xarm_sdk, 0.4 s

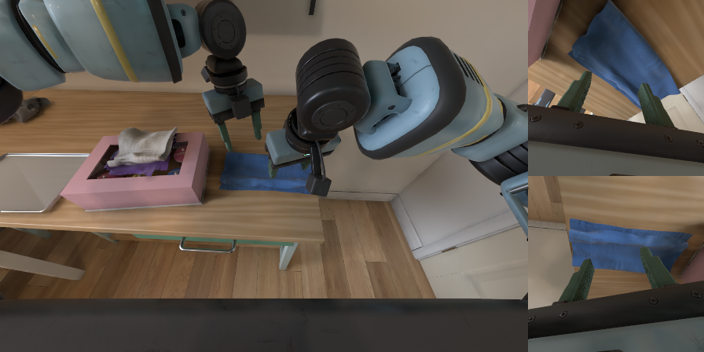R 454 -54 108, 28 8 -96, -31 95 -2, 66. L 536 50 118, -8 -10 -99, 47 -88 5, 66. Base. Head 0 52. Camera 203 0 401, 62 0 -79, 0 -100 0
right.set_servo_cartesian([454.2, -54.3, 108.1, -179.1, 17.1, -161.5])
right.set_gripper_position(508)
left.set_servo_cartesian([536.4, 49.9, 118.3, 176.9, 7.0, 27.9])
left.set_gripper_position(511)
base.move(0.0, 0.0, 0.0)
head.move(0.0, 52.0)

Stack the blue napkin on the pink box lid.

right.set_servo_cartesian([463.0, -38.9, 103.4, -180.8, 16.5, -170.4])
left.set_servo_cartesian([551.1, 34.4, 114.7, 179.3, 13.2, 15.4])
base.move(0.0, 0.1, 0.0)
head.move(-0.1, 52.0)
